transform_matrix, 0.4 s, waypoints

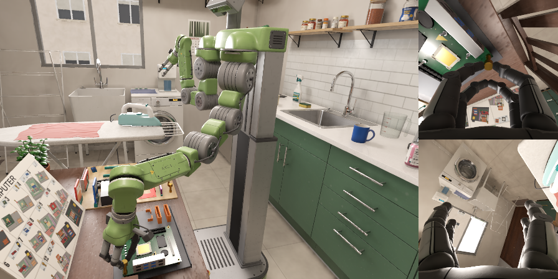R 221 -630 1255, 24 -75 -62, 74 56 -39, 126, tips 18 -74 147, 18 74 147, -18 74 147, -18 -74 147. L 524 509 823, 15 -10 -98, 61 79 1, 12, tips 19 14 146, 18 -14 147, -18 -5 143, -18 6 143. Base. Camera 461 1096 1381, -28 -90 -34, -96 28 4
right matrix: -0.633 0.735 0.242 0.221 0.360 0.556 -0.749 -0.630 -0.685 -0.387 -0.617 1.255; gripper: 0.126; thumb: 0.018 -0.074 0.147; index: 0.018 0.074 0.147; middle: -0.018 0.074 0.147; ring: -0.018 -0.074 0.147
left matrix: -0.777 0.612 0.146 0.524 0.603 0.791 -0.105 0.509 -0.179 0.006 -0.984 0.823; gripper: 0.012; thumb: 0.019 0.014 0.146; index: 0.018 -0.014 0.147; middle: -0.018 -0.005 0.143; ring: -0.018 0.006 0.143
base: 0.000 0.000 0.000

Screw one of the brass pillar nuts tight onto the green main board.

right matrix: -0.633 0.735 0.242 0.221 0.361 0.557 -0.748 -0.631 -0.684 -0.386 -0.618 1.255
left matrix: -0.695 0.707 0.131 0.524 0.696 0.707 -0.121 0.506 -0.178 0.007 -0.984 0.822; gripper: 0.000; thumb: 0.019 -0.012 0.132; index: 0.019 0.019 0.128; middle: -0.018 0.019 0.128; ring: -0.018 -0.020 0.128
